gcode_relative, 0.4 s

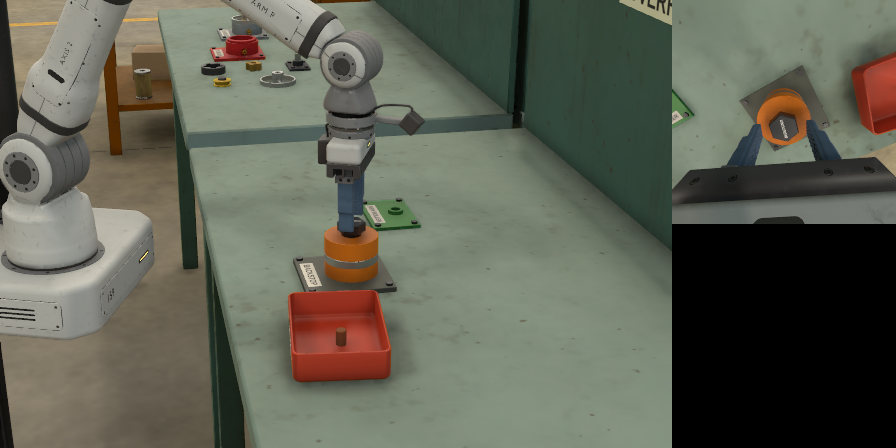R 571 -107 96, 0 0 -100, -4 -100 0, 56. Camera 815 -1568 680, -17 91 -37, 98 18 0

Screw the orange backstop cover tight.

G91 G1 X0.1 Y1.0 Z62.5
